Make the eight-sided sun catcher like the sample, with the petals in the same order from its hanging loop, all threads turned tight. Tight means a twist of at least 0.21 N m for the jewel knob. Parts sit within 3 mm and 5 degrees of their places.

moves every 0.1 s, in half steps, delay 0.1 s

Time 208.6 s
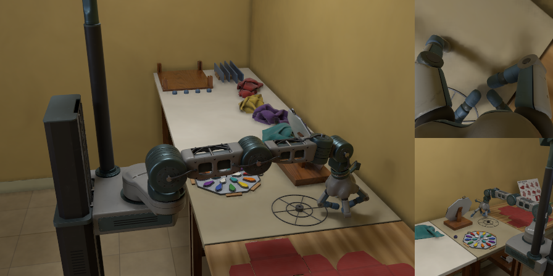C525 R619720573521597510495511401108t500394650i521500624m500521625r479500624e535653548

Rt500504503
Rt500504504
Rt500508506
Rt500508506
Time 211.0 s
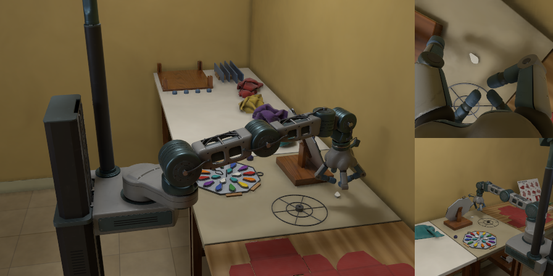C525 R617704588510599505495505400108t500394651i521500624m500521625r479500624e543645561

R501502498
hold
R501500498
hold
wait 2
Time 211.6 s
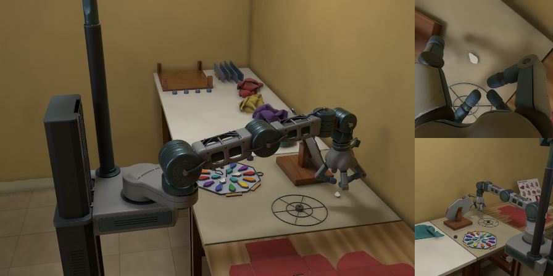C525 R617704588510599505495505400108t500394651i521500624m500521625r479500624e543645561

Ri503500505m500502504r497500505
Rt500504502i524500524m500515520r476500524
Rt500508505i565500531m500543534r435500531
Rt500511506i585500516m500560529r415500516
Rt500509505i578500492m500553514r422500492
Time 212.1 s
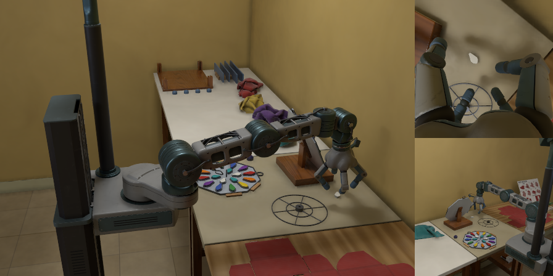C525 R617704588510599505495505400145t500403656i590500656m500567660r410500656e543645561

Rr456500485
Ri522500486m500518497r480500488
Ri509500493r492500494
Rr494500495
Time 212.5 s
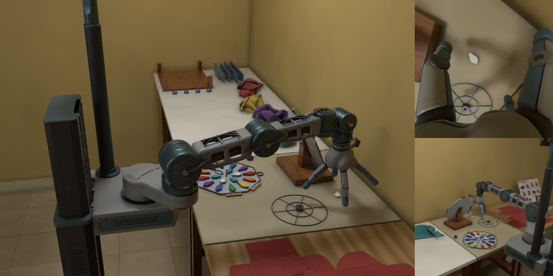C525 R617704588510599505495505400160t500406658i623500639m500592658r379500641e543645561

R504500509499502502500t500512500i502500498m500489500
R508502527498508508500m500488500
R511504542496510512500t500510499m500489499
R511508547496512512500t500510499m500490499
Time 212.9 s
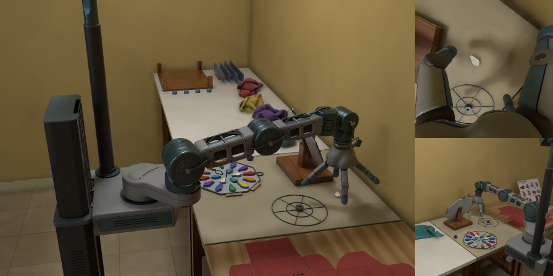C525 R619704592506600503490503401143t500418658i624500638m500581658r376500638e547644567

R508516540495512509500t500511500m500489500e524500561
R507526529496508507500t500512500m500488500e517508548
R503526520497504505500t500512500m500488500e511514531
Rt500511500m500489500e504504514
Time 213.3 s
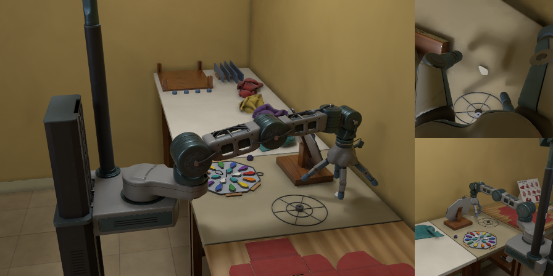C525 R620709599500600500484500401116t500433658i624500638m500568658r376500638e551645577

Rt500512500m500488500
Rt500512500m500488500
Rt500512500m500488500
Rt500512500m500488500
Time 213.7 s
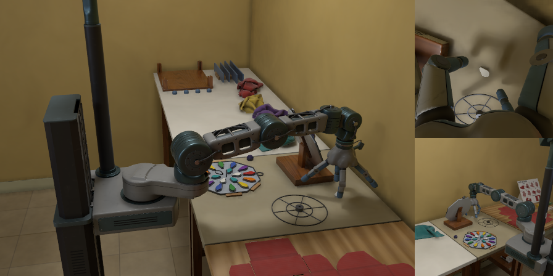C525 R620709599500600500484500401087t500448658i624500638m500554658r376500638e551645577

Rt500512500m500488500
Rt500512500m500488500
Rt500513500m500487500
Rt500513500m500487500
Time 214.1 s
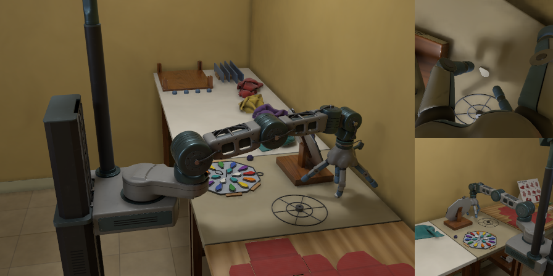C525 R620709599500600500484500401053t500465658i624500638m500538658r376500638e551645577

Rt500506500m500487500
Rt500505500m500494500
Rt500502499m500498499
Rt500507498i499500502m500493497r501500501
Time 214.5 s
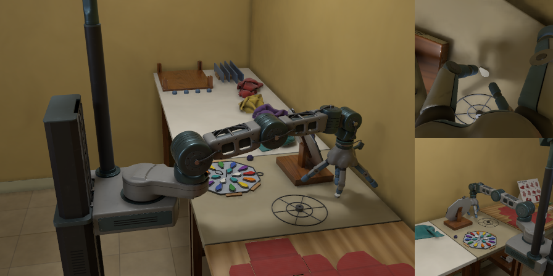C525 R620709599500600500484500401039t500472658i624500638m500529658r376500638e551645577

R502512501t500505500i501500500m500494500r499500500
R502532501m500496501
R500534500t500503501m500498501
R498520499t500505500m500496500
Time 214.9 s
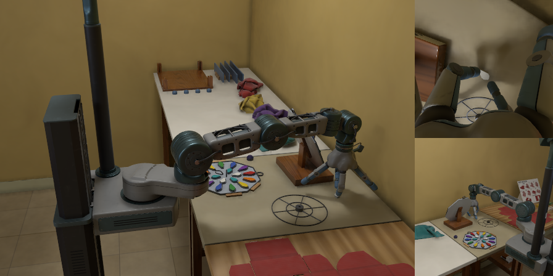C525 R620714599500600500484500401028t500477658i625500638m500524658r376500638e551647577

Rt500505500m500495500
R500502500t500505500m500495500
Rt500505500m500495500
Rt500505500m500495500
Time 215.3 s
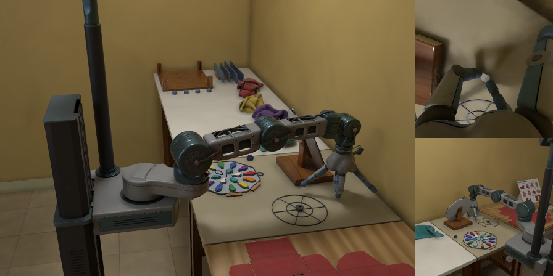C525 R620714599500600500484500401018t500482658i625500638m500520658r376500638e551647577

Rt500506500m500494500
Rt500501500m500494500
Rt500503498i499500501m500495497r501500501
Rt500507496i496500504m500491495r504500503
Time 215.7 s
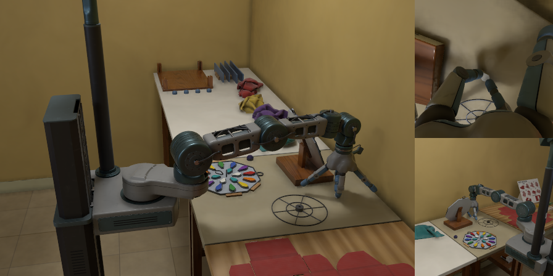C525 R620714599500600500484500401014t500484658i624500638m500517658r376500638e551647577

Rt500508496i493500506m500490494r507500506
Rt500508496i493500506r507500506
R500500500i493500505r507500505
R500494500i493500505r507500505
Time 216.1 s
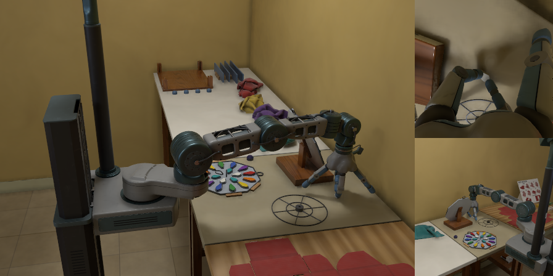C525 R620714599500600500484500401014t500485658i617500644m500518658r383500644e551647577

R496474495500498500500i493500505r507500505
R485454485500490500500i493500505r507500505
R457448461500472500500i493500505r507500505e461438450
R428458439502454501500i493500504r507500504e437426419
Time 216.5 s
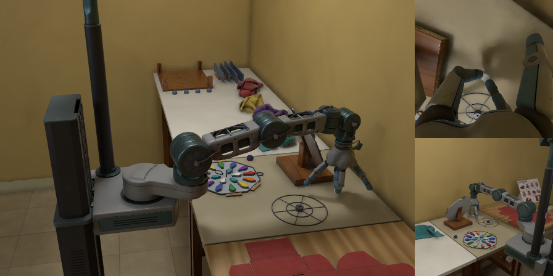C525 R616707596500600500493500400014t500485658i609500650m500518658r392500650e548640572

R407476423502442501500i493500504r506500504e422436408
R399490421502436501500e411448411
R395500430503428504500i495500503r504500502e407454420
R393500445503420504500i496500502r501500500e407460436
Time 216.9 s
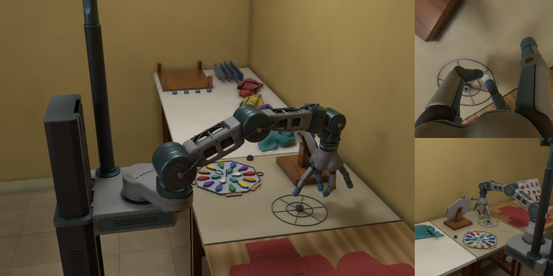C525 R596704580500600501537501407014t500485658i602500654m500518658r398500654e529628555

R398500470504414502500
R403500498504410502500r501500500
R413500523504408502500i498500500r503500501
R421502542504410502500
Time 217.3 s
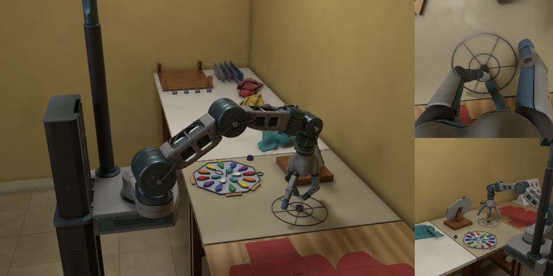C525 R576704578499600503585502448014t500485658i599500655m500518658r400500654e513621549

R427502556502410501500i499500500r503500501e454486518
R429500564502410501500e460492524
R430498567504410500500
R432500568504412500500
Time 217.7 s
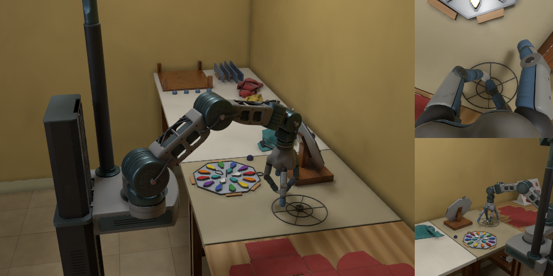C525 R561704591497600504599502510014t500485658i598500655m500518658r403500656e504618553

R432500568504412500500
R433500570505410498500
R432500568505410498500e471494525
R432500568505412498500e472496526
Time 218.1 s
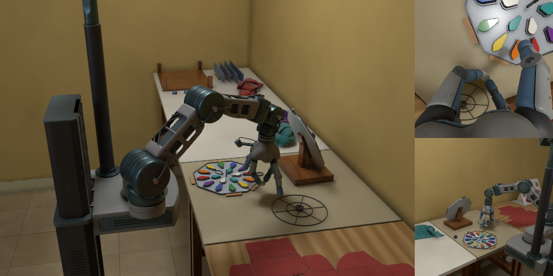C525 R547704605496600505573500568014t500485658i598500655m500518658r403500656e497615558

R432500568505412498500e481484526
R434500569506410497500e488474527
R434500569506410497500e492472528
R432500568506412497500e492476528
